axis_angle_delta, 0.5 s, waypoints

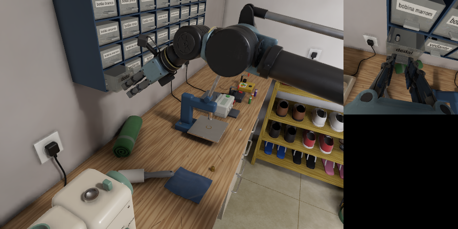R 704 544 357, 44 63 -64, 82 -57 0, 31. Camera 84 489 646, 84 -9 -54, -9 -100 2

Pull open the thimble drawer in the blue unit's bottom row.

position: -3.2 -4.7 0.0; rotation: -0.29 -0.37 0.88 0.5; gripper: 2.5
